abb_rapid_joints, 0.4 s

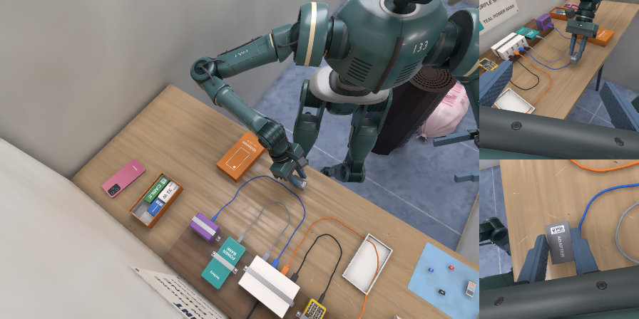R joints 39 70 -50 126 -99 58 -15, 397 -192 62, 26 51 -82, 89 -46 0, 29. L joints 35 33 -1 122 -79 88 -44, 398 126 287, 15 -92 -37, -94 -2 -34, 110. Torso joints 422. Base. Camera 740 -307 891, -43 -9 -90, -12 99 -4
T_ROB_R: MoveAbsJ [39.0,70.0,-50.3,126.1,-99.4,58.0,-14.9], vmax, fine, tool0;
T_ROB_R: g_MoveTo 28.7;
T_ROB_L: MoveAbsJ [35.1,33.2,-1.1,121.9,-79.3,87.9,-44.2], vmax, fine, tool0;
T_ROB_L: g_MoveTo 110.0;
Set_torso [422.2];
Set_base [0.0,0.0,0.0];

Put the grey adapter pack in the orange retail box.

T_ROB_R: MoveAbsJ [35.3,84.2,-46.2,122.8,-95.8,49.4,-6.0], vmax, fine, tool0;
T_ROB_R: g_MoveTo 24.2;
